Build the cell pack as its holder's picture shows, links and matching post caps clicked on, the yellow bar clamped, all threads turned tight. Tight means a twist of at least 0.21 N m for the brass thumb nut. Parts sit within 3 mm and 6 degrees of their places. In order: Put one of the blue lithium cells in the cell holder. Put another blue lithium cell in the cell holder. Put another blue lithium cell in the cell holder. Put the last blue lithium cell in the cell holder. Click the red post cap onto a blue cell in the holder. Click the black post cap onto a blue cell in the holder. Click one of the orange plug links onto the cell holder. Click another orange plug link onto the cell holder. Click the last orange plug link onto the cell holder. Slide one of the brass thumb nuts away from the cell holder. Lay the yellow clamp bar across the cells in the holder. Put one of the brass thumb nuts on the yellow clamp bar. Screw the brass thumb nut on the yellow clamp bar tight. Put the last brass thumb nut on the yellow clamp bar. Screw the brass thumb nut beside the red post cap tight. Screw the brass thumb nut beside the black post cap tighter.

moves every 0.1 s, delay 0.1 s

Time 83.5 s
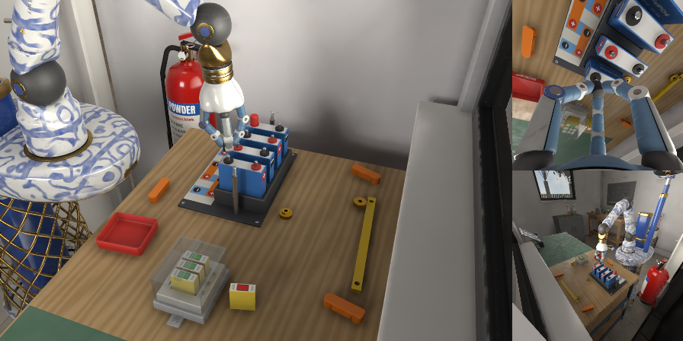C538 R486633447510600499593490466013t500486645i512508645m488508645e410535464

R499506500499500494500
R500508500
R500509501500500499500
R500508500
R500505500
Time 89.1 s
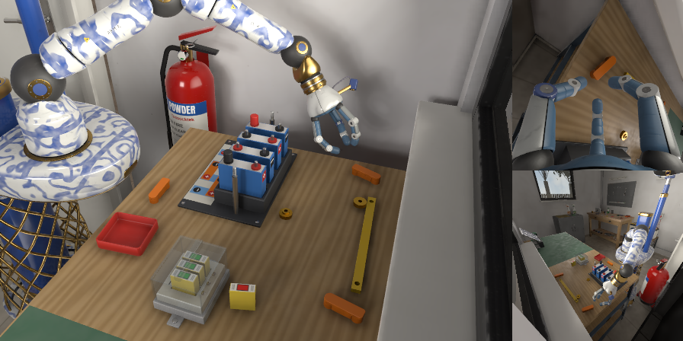C538 R556656481549577458472468409037t500473647i523513646m477513646e450574507

hold
R504505495t500497500i503502500m497502500
R509510490t500495500i504502500m496503500
R514516485t500496500
R517519482m498501500
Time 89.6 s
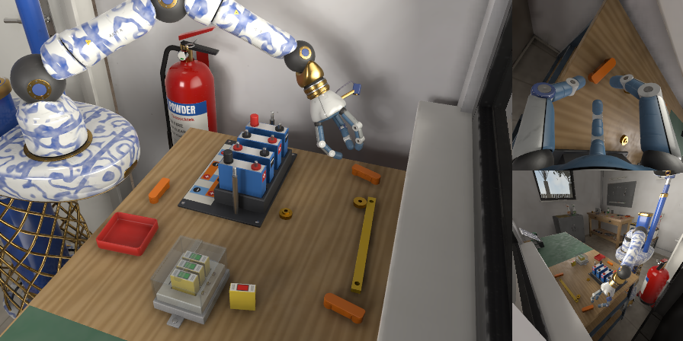C538 R558659478549576458472468409044t500470647i526515646m474515646e452577505

R518518482500500501500
R516514484
R514509487
R512505489
R509503491
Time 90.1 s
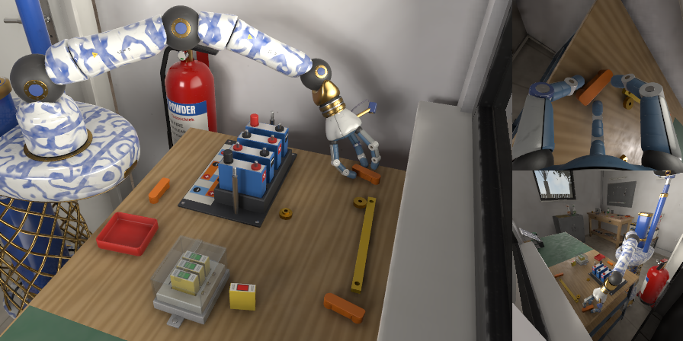C538 R567666470548577458472468410046t500469647i527515646m473515646e460590498

R506502494
R503501497
hold
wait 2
Rt500506500i496498500m505498500
Rt500511500i491495500m510495500
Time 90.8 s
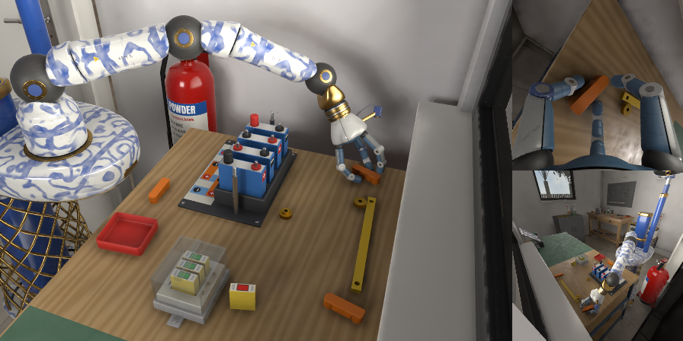C538 R569667468548577458472468409046t500469647i527515646m473515646e461594495

Rt500512500i490494500m510494500
Rt500501500i498499500m502499500
Rt500505498i494497497m506496497
Rt500510496i488493495m512493495
Rt500515494i483490492m517490492
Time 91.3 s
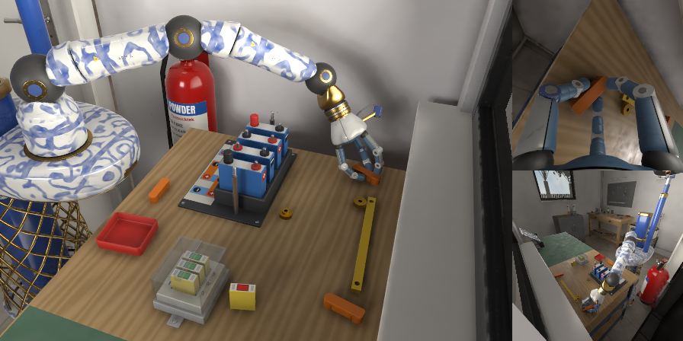C538 R569667468548577458472468409027t500478646i519511646m481511646e461594495

hold
R499499501i493496496m511488493
R497497503t500511495i497498498m511487492
R492494508i498499499m511486492
R485489514
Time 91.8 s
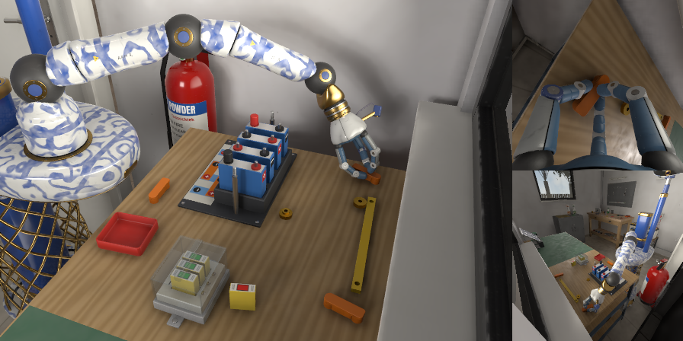C538 R569667468548577458472468409012t500483645i506504640m487512645e461593495

R479484512
R472482504500500501500t500512495i499500500m510485492
R469482489501500502500
R469484472502500503500
R470487459503501503500m510484492
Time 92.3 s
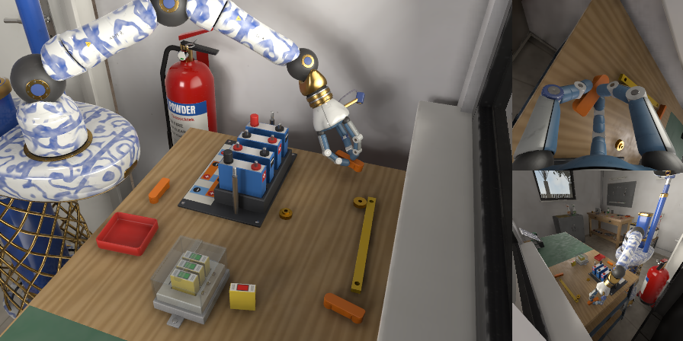C538 R557659471548577459473468409012t500483646i506503640m487511645e453575501

R470488456503501503500
R469490455502500504500i499501501m509483492
R469494454502500504500
R469496453503500503500
R469497454503500503500
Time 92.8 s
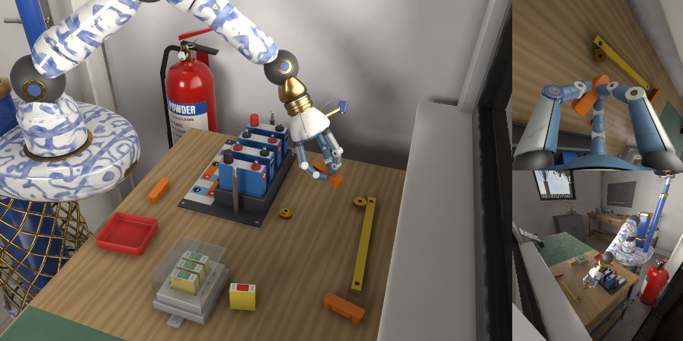C538 R541654447543582462474471408012t500482646i505504641m486510645e446560488

R469498454502500504500
R470501454503501504500i501500500e487489462
R470505455503501503500e487492461
R470510455503500503500
R473515460502500503500i502501501m509483492
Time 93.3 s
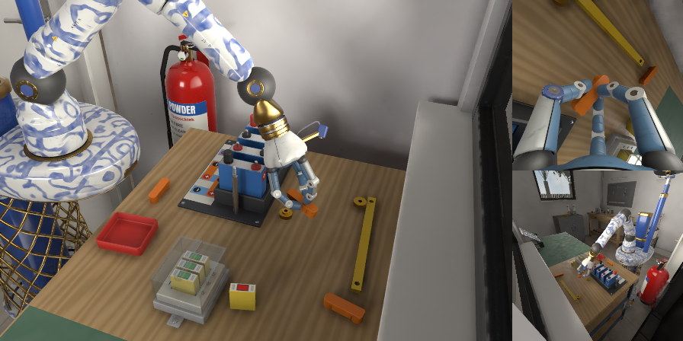C538 R524654423539586466475474407012t500482646i505504641m485510645e439552469

R478519466502500502500i497497497m510485492
R484520477501500502500
R491519488501500501500
R497516495i501501501m510484492
R499512499
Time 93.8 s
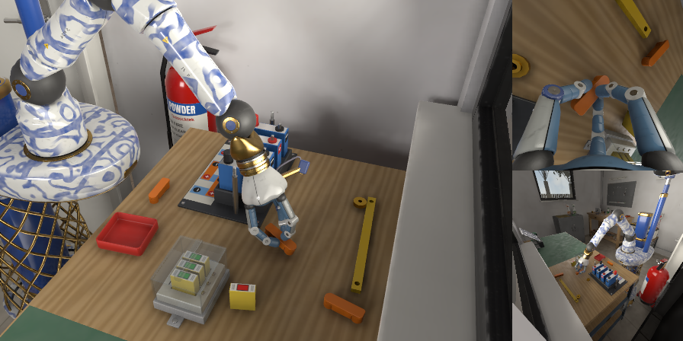C538 R514664408535588469477476406011t500482646i504502639m485509645e438555456

R500507500
R500506500
Ri502501502m512485490
R500503500
hold
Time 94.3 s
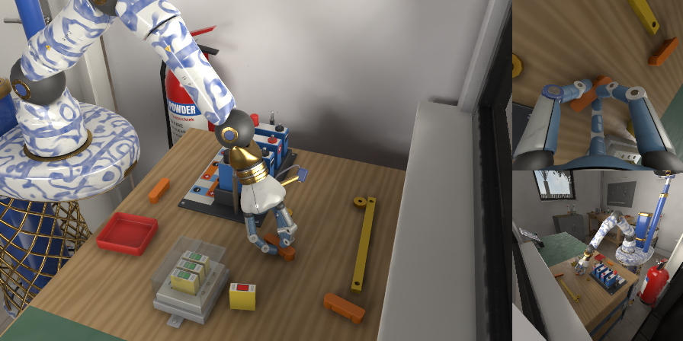C538 R514667407536588469477476406012t500482646i505503639m484508646e439556456

hold
Rt500507497i501501502m506493496
R500502500t500499500i499500500m500500501
R500501500i501500500m499500500
R500500500t500498500i502501501m499500500
R500496500501501501500t500498500i503502501m498500500
R500490500502502501500t500498500i503502501m498501500
R500485499506506502500t500492500i512507504m492504500
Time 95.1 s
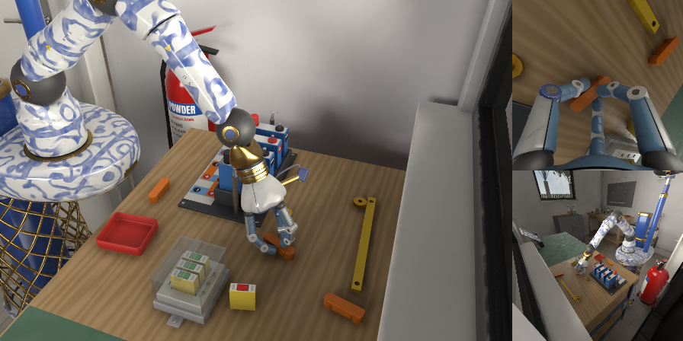C538 R514666407535589469476477406017t500478647i506504639m482510646e439556456

R499483498511511505500t500488500i518510506m489507500
R498484497516517509500i518510506m491506500
R497487498520522512500i513507504
R498492499520523513500i507504502
R498496498517520512500i504502501
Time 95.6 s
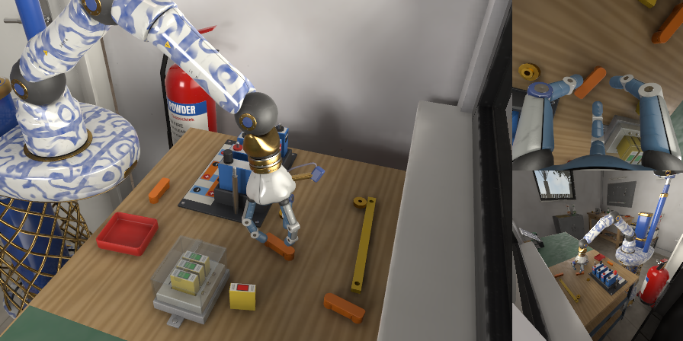C538 R513659407514598486451495413048t500466647i526515646m471516646e438558450

R498498498512515510500
R499499499507510507500
R499500500503505503500i501501500
hold
hold
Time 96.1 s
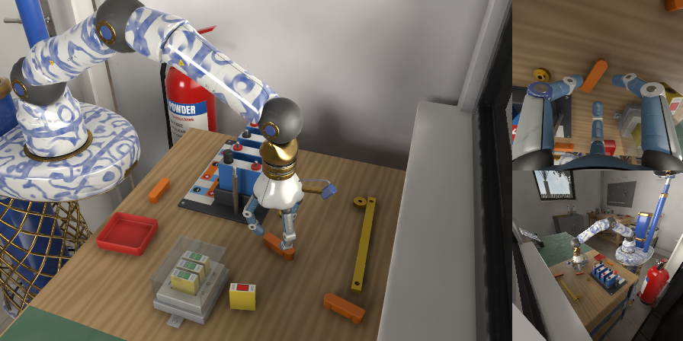C538 R512658407500600500435500424051t500466647i529517647m471517646e444569445

hold
R500507501500501500500
R500514501500502500500
R500521501500503500500
R500524501
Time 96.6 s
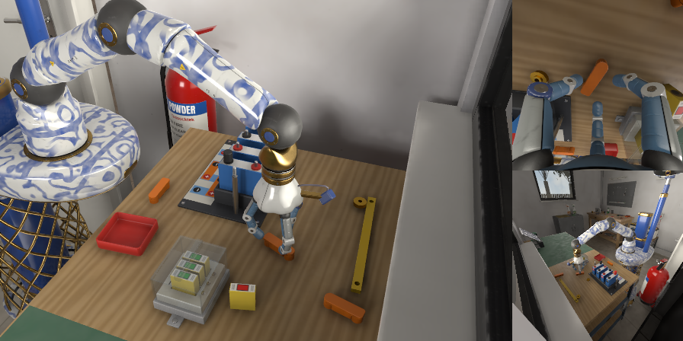C538 R512662407500600500433500425051t500466647i529517647m471517646e445570444

R500519501500501500500
R500511501
hold
hold
R500500500
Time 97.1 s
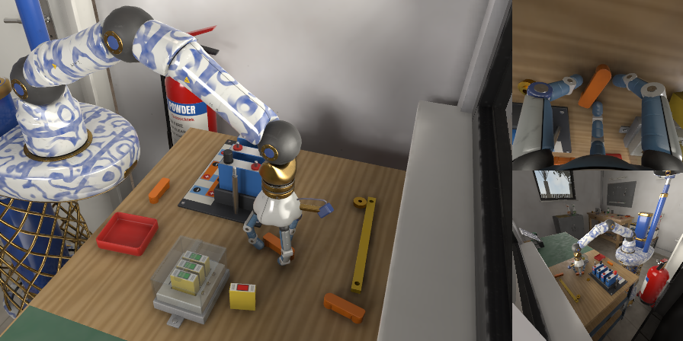C538 R511669407500600500432500427051t500466647i529517647m471517646e446573444

hold
Rt500503500i498498500m502499500
Rt500509500i493496500m507496500
Rt500513500i490494500m510494500
Rt500513500i490494500m510494500
Rt500512500i489494500m510494500
Rt500501500i495497500m505497500
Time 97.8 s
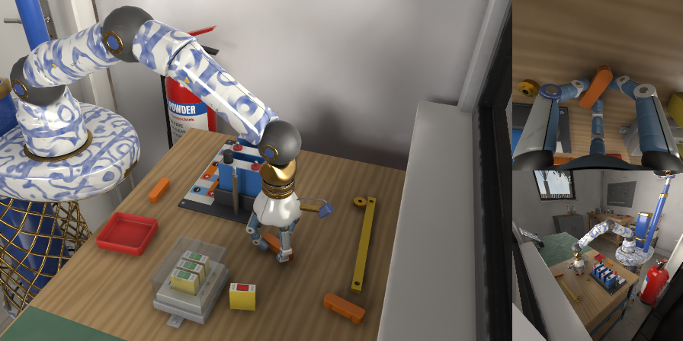C538 R511669407500600500432500426029t500479647i520512647m480512647e446573444

Rt500509494i489493493m511493493
Rt500519488i479486484m522486484
R500499500t500527484i473483479m527483479
R500496500i479484484m521484484
R500491501i481484485m519484485
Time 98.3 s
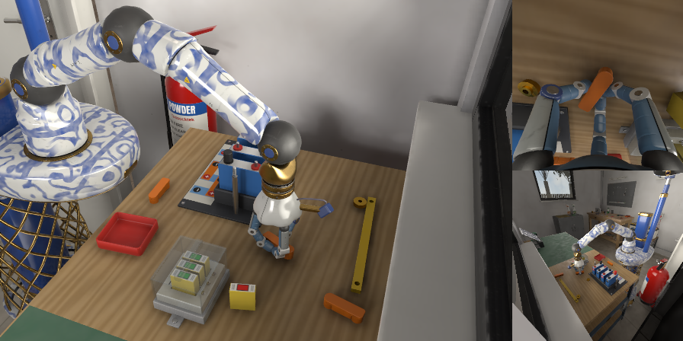C538 R511669407500600500432500426012t500482645i506510641m493510641e446573444

R500481504500497500500m517484486
R500470508499493499500
R500459517498485497500e484470510
R500451526496478495500e477461515
R500448534494471492500
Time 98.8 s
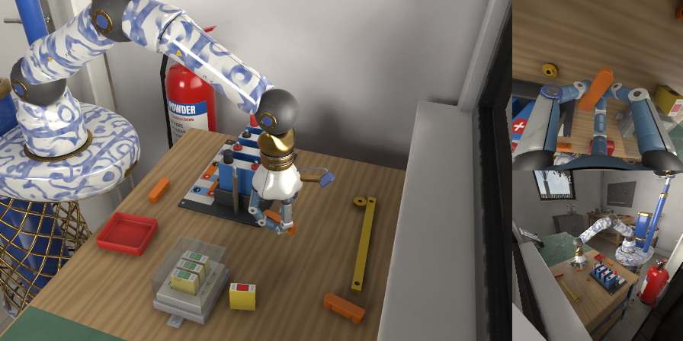C538 R512654413504600498445500417011t500482645i506510641m494510641e442565447

R501449541491466489500
R501455544488464486500
R500462546487462486500
R501473547488461492500
R502484546490462500500
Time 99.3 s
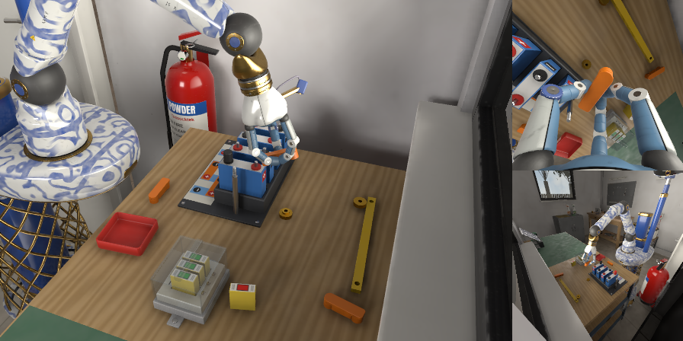C538 R512631435530595490506487401011t500482645i506510641m494510641e422542460

R504495546494462510500
R505501546497461518500
R506505544500461522500
R505506544502461522500
R504507540503465518500
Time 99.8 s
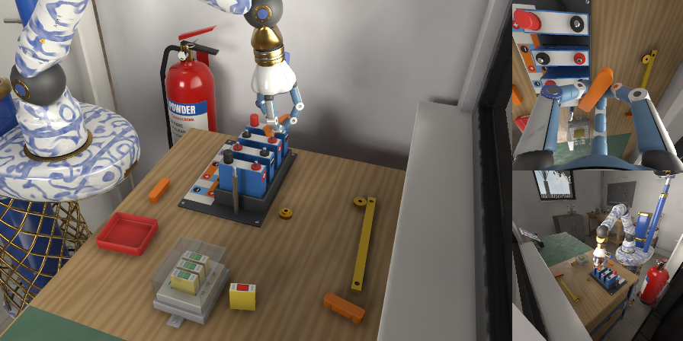C538 R514629460510599499573492432011t500482645i506510641m494510641e426543463

R503507533503471513500
R502506523502480508500
R501505513502488504500
R500505506
R500505501
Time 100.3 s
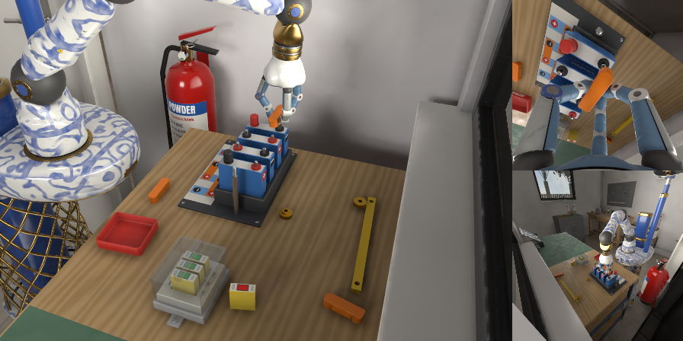C538 R514632473492600503594509466011t500482645i506510641m494510641e439554464

R500503500500500500500
hold
hold
R499506500501500502500
R499512500502500504500e509511494
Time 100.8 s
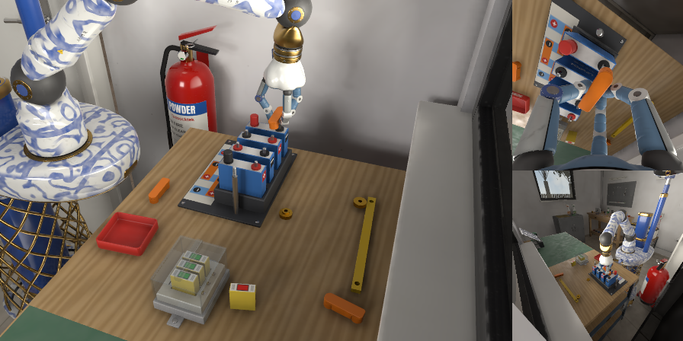C538 R514634473492600503594509466011t500482645i506510641m494510641e440554464

R500515499501499504500
R500515499501499503500
R500512501
R500508500
hold
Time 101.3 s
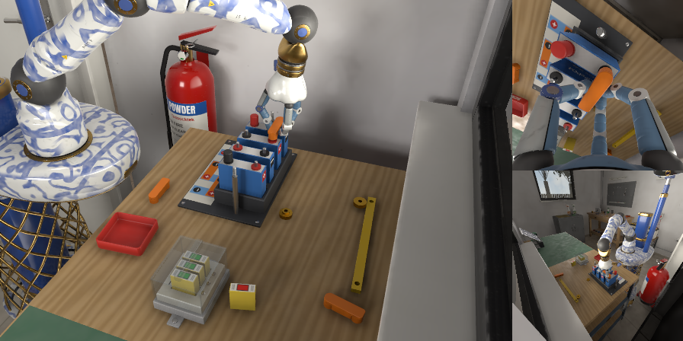C538 R514641473486599505593515468011t500482645i506510641m494510641e444559462

hold
hold
R500505500t500531480i476480476m524480476
R500509500t500533478i474479473m526479473
R501512500
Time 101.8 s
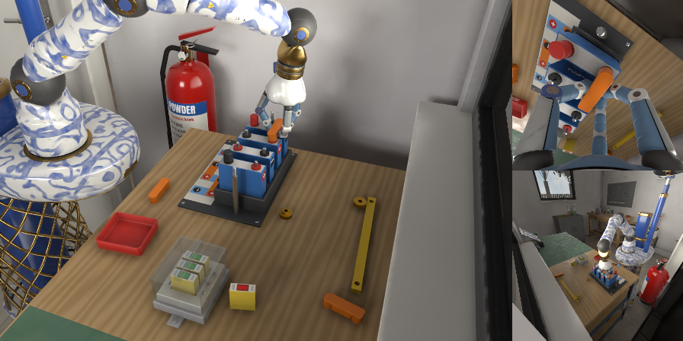C538 R513642473486599505593515468010t500483645i505510641m494509641e444559462

R501515500
R501516499
R501517499
Rt500533478i476480476m525480476
hold
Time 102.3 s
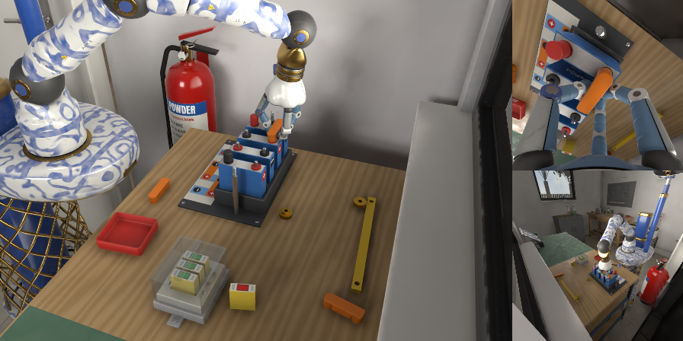C538 R514643473486599505594514468009t500482645i504508639m495508639e444560462

hold
R500507500
R500501500
R500499500
R500499500
R500499500
hold
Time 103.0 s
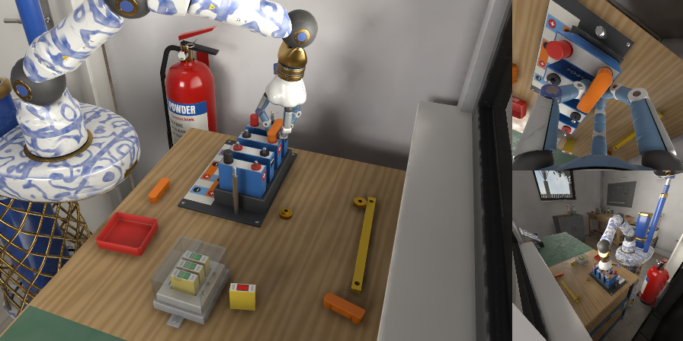C538 R514643473486599505593515468009t500481645i505508639m495508640e444560462

hold
R500498500
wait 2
Rt500519490i486489489m514489489
R500499500t500499500i499500500m501500500
R500498500i501500500m499500500
R500497500t500499500i501500500m499500500
R499493499500501500500t500499499i501500499m499500499
R499487496499502499500t500499499i501500499m499500499
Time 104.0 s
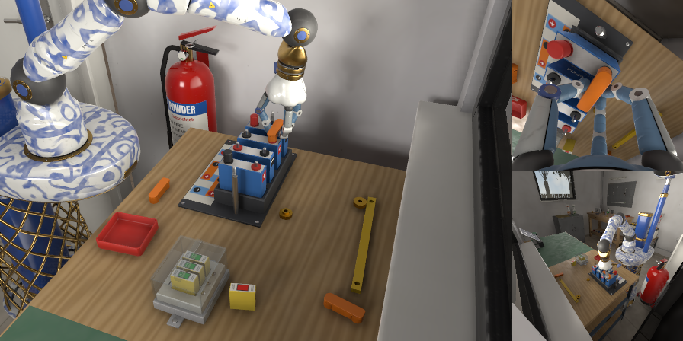C538 R514642473486599505593515468014t500478646i507510641m493510641e444559462

R500480488497505495500t500494500i510503503m490503503
R501477479496508490500t500493500i516505505m484505505
R503479466494513482500i515504505m485504505
R504484455493518475500t500498500
R503494448494521471500
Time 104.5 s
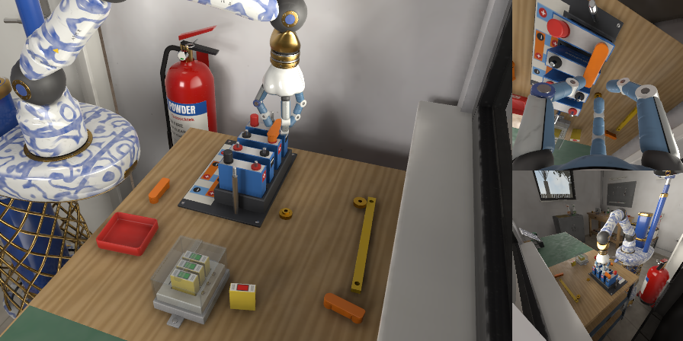C538 R515633464502600500590498456037t500470646i520514645m479514645e435550461

R504504444496522470500i502500501m498500501
R506513442498523474500
R506518441501523480500i501500501
R507521441503522487500
R508522440504522492500
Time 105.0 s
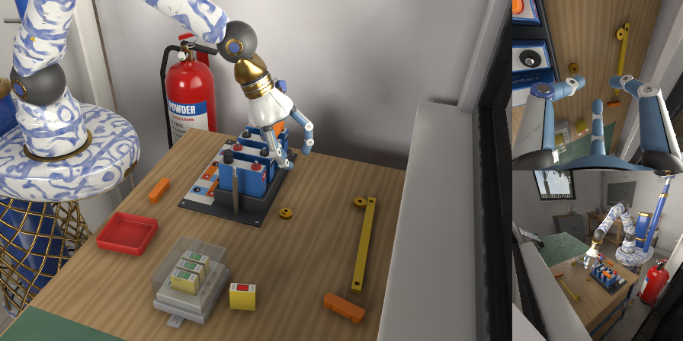C538 R520636434544589485555461426042t500470646i525514646m475514647e422541459

R508523441505522494500
R508524440505522495500
R508524440504522493500
R508524443503521490500
R506522449503518488500
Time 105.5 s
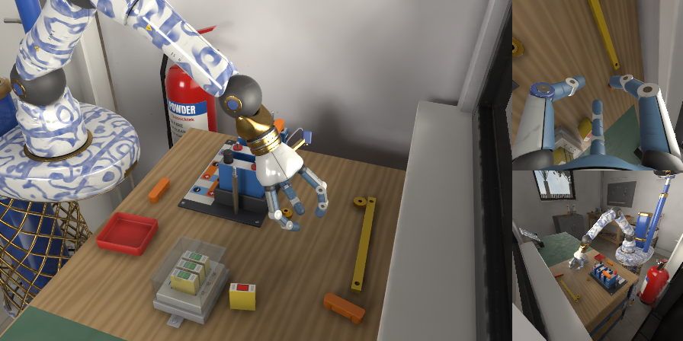C538 R524647402546585474516464408042t500470646i525515647m475514647e432552448

R505519457502514488500
R504515470502510490500
R502510482501506493500
R501505492500503496500
hold
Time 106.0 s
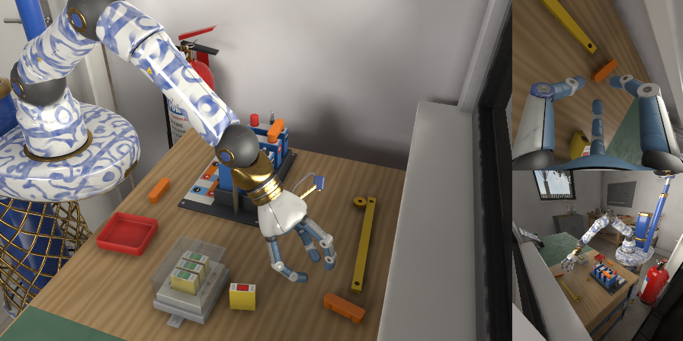C538 R527656383554577467488468406042t500470646i525515647m475514647e436562440

hold
R500500500
R500501499t500498500i502501500m498501500
R504505497
R509510493500501500500i502501500
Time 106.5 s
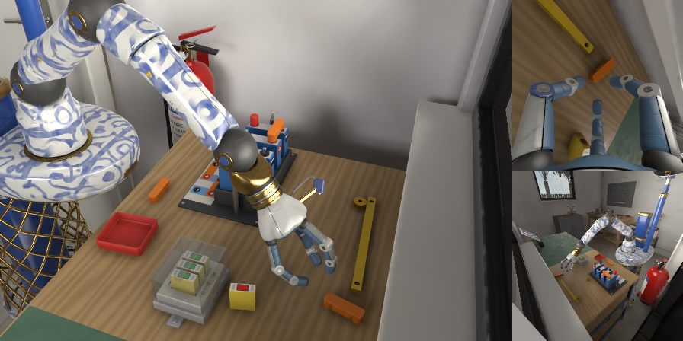C538 R528656382555576466487468406044t500469646i525515647m474515647e436562439

R514516489
R517520486500501500500
R517518486500501500500
R516514488500501500500
R515509490e507523492
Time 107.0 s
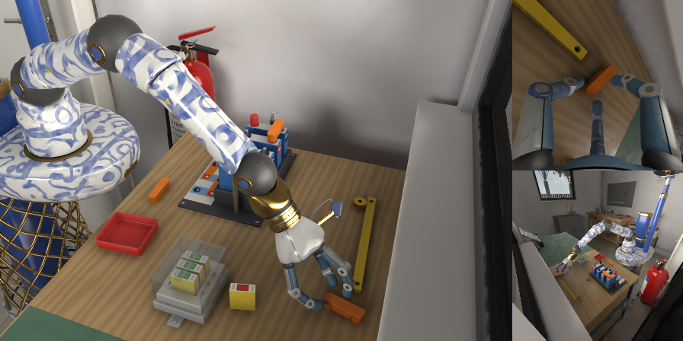C538 R536665376553577465485468406046t500468646i527516647m473515647e442574436

R513505492
R509503493
R506502495
hold
hold
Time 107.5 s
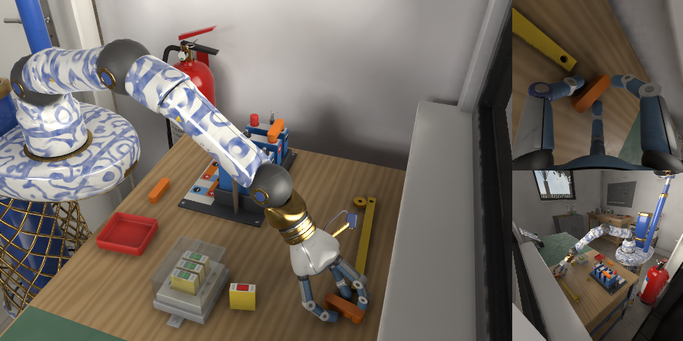C538 R541667372553577465485468406046t500468646i527516647m473515647e445584433

R500499500
hold
Rt500502501i497498500m503499500
Rt500507501i492495500m507496500
Rt500511500i489494500m510494500
Rt500510500i493496500m507496500
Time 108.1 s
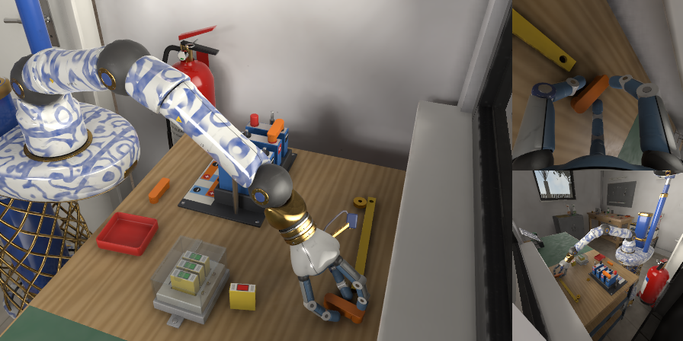C538 R541667372554577465485468407037t500473647i523513647m477513647e445584433

Rt500505498i494497498m506497498
Rt500502500i498499500m502499500
Rt500502499i497498499m503499499
Rt500507498i492495497m508495497
Rt500512495i487492493m514491493
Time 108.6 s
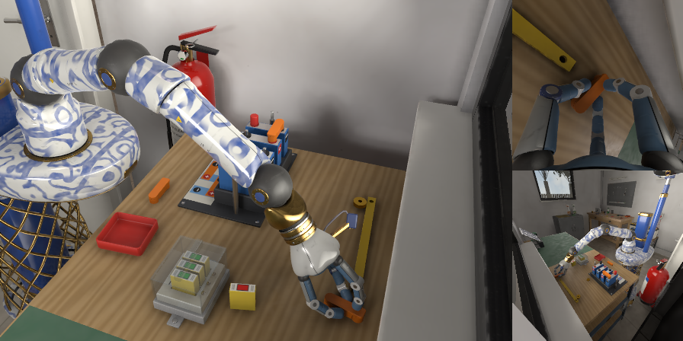C538 R541667372554577465485468407022t500480646i515509646m483511646e445584433

Rt500513495i486492492m515490492
Rt500512495m513488492
R498498501t500512495i495497497
R494496503i497498499m513486492
R487491508
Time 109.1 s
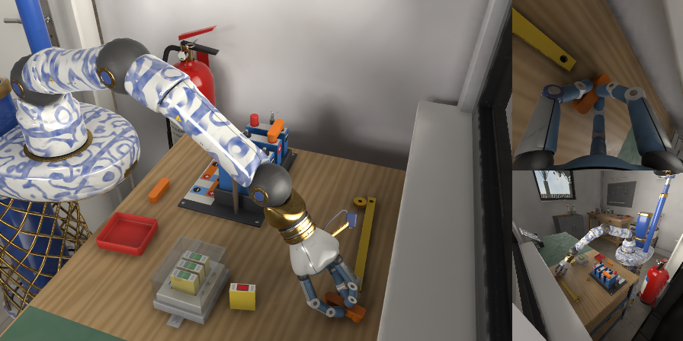C538 R541667372554577465485468407011t500483646i505503641m486511646e445583433

R479485515
R472483524501500502500t500511495i498499499m510486492
R467483531502500504500t500509495i500501500m508487493
R466487536504500506500t500508496i502502501m506487494
R467491540505500507500t500507497i503503502m505488495
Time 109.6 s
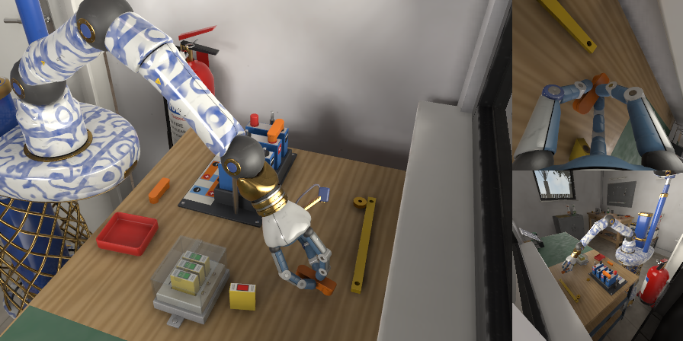C538 R527659383551579466486469406011t500482646i505503641m486511646e439566439

R468497542506500508500t500510496i501501501m508486494
R469502541505500508500t500512495i495496497m511486492
R472509535505500507500t500513494i494495496
R478514529504500506500t500512494
R487516517503500504500t500511495i499500500
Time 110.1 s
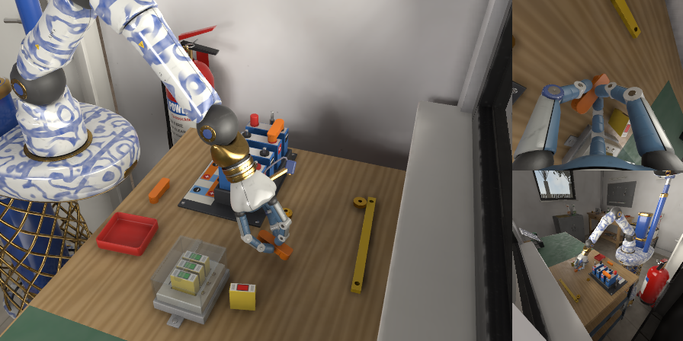C538 R510661403541587473489475404010t500482646i503502640m485510646e432552450

R495516508t500510495i502502501m509487493
R499514503t500509496
R500510501i503502502m508488494
R500507500t500512495i500500501m512487492
R500505499t500513494i498499500m513487491
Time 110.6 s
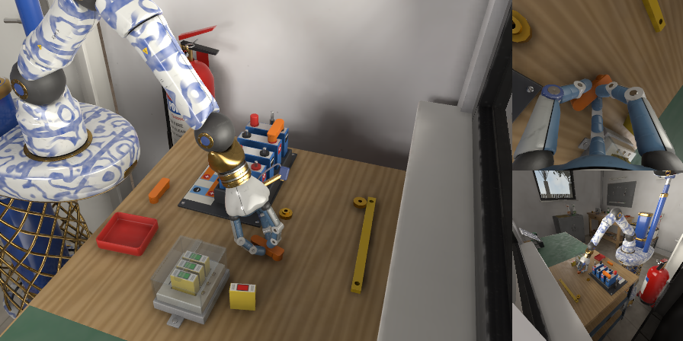C538 R508667407540588474489476403012t500481647i504503640m483508646e434553451

Rm514487491
Rt500514493
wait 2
Rt500507497i499499500m507493496
R500503500t500499500i500499500m501500500
R500502500i501500500m499500500
R500501499t500498500i502501501m499500500
R500497499501501501500t500498500m498500500
R499491499502502502500t500498500i503502501m497501500
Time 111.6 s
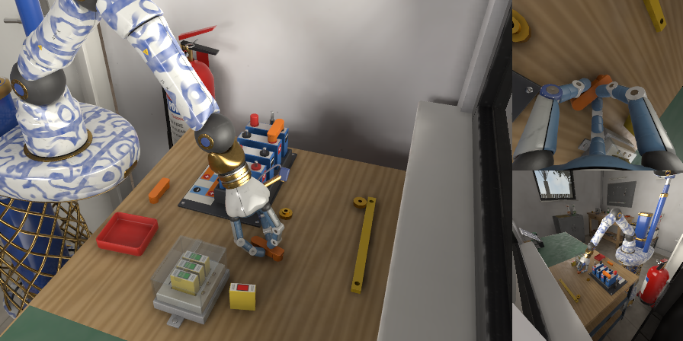C538 R508667407539588474489477403015t500479647i505503639m482510647e434553451

R499485499506505504500t500492500i513507504m492505500
R499483499510510506500t500488500i519511505m489507500
R499485498515518510500i519511505m491506500e503506493
R498487497518523514500i513508503m495504500
R498491497518523516500i507504502
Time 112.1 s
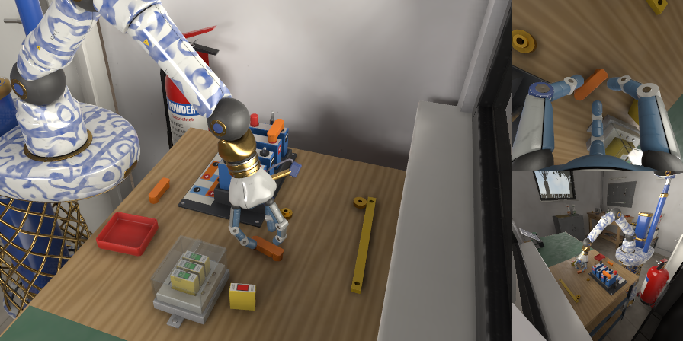C538 R506660406524596484471491405046t500467647i524514645m471516647e433553450

R498495498515521515500i504502501
R499498499510515511500
R499499500506509507500
R499500500503505504500
hold
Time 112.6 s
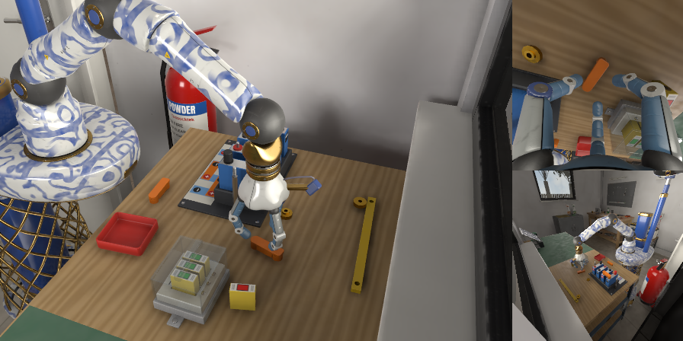C538 R505658406501600500446500416051t500466647i529517646m471517647e440563446

hold
hold
R500507500500501500500
R500515500500502500500
R500522501500503500500
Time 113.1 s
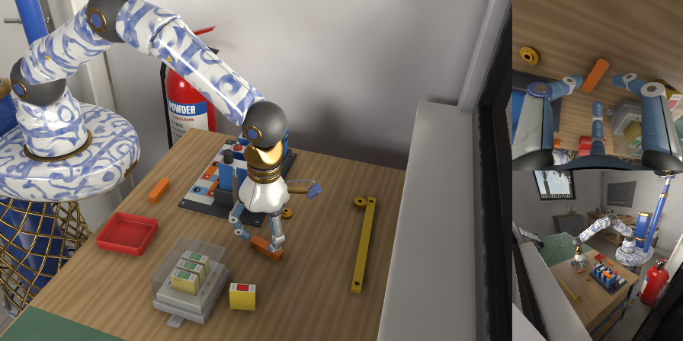C538 R505660406500600500444500417051t500466647i529517646m471517647e441565445

R500524501
R500519501
R500511500
R500504500499501499500
hold
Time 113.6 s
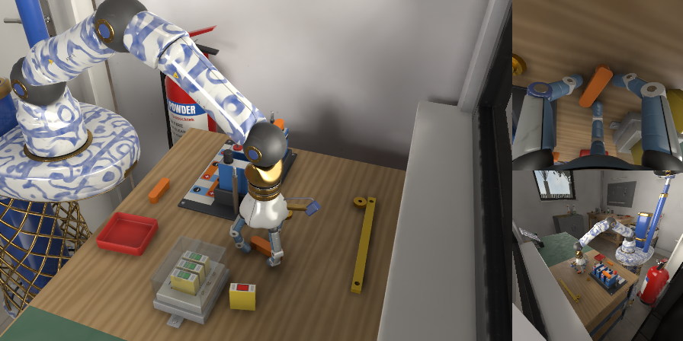C538 R505669406500600500442500418051t500466647i529517646m471517647e444569444

R500499500500500500500
hold
R500500500
Rt500504500i498499500m503498500
Rt500509500i493496500m508496500
Rt500513500i490494500m511494500
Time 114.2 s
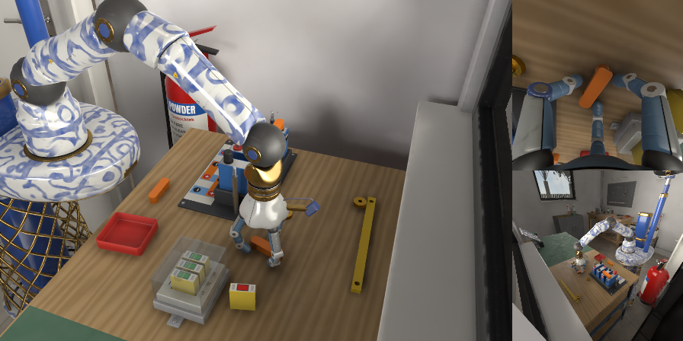C538 R505670406500600500442500419051t500467647i529517646m471517647e444569445

Rt500513500i490494500m511494500
Rt500512500i490494500m511493500
Rt500503500i494497500m505497500
Rt500500499i495497500m501499499
Rt500513494i488492493m514491492
